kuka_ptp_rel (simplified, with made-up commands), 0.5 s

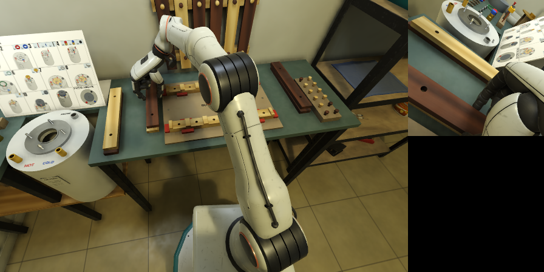R joints -21 42 63 14 84 -114, 645 372 39, -1 -1 -100, -16 99 -1, 27, tips 21 34 176, 22 101 178, 9 62 105, -14 57 93, -30 56 84. Torso joints 367. Camera 15 155 603, 58 -2 -82, -3 -100 0

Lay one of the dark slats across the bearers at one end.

PTP_REL {A1 2.25, A2 -7.58, A3 4.89, A4 -2.14, A5 4.08, A6 -1.21}
GRIP(10.0)
SET_thumb({thumb_x 1.1, thumb_y 13.1, thumb_z -4.4})
SET_index({index_x 2.0, index_y -13.6, index_z -4.4})
SET_middle({middle_x 0.1, middle_y -0.6, middle_z -6.4})
SET_ring({ring_x 0.1, ring_y -0.7, ring_z -5.7})
SET_little({little_x -0.3, little_y 2.0, little_z -5.3})
